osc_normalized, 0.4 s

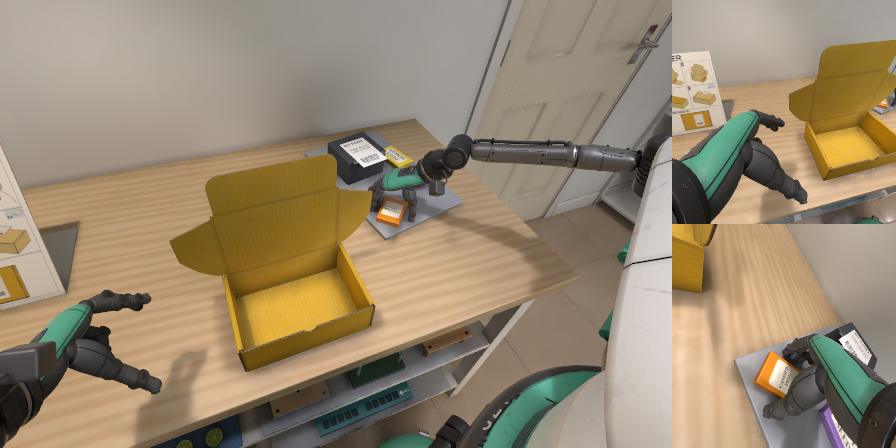R 513 -344 26, 0 0 -100, 89 45 0, 84, tips 15 -3 125, 21 97 126, 4 96 125, -12 97 122, -28 98 106. L 454 220 187, -7 -57 -82, -97 24 -8, 96, tips 15 12 123, 24 -106 124, 6 -107 125, -10 -40 66, -21 -39 60. Base. Camera 152 179 614, 51 -48 -72, -66 -75 3

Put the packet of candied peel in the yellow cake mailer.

[0.002, 0.000, 0.038, 0.000, 0.000, 0.000, -0.57, -0.001, 0.026, 0.005, 0.000, -0.025, 0.000, 0.000, -0.033, 0.004, 0.000, -0.030, 0.000, 0.001, -0.013, 0.004, 0.000, 0.000, 0.000, 0.000, 0.000, 0.000, -1.00, 0.000, 0.000, 0.000, 0.000, 0.000, 0.000, 0.000, 0.000, 0.000, 0.000, 0.000, 0.000, 0.000, 0.000, 0.000, 0.000, 0.000, 0.000]
